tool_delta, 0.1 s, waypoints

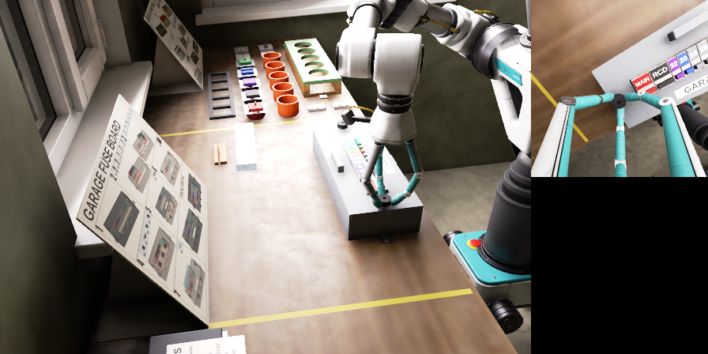R 204 583 766, 0 100 0, 80 0 60, 20, tips 0 -18 199, 14 8 199, -12 10 199. Base. Camera 666, -3 56 83, 100 6 0

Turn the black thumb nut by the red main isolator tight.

R499499499500500595485t500521492i477486490m520481490 B500500500
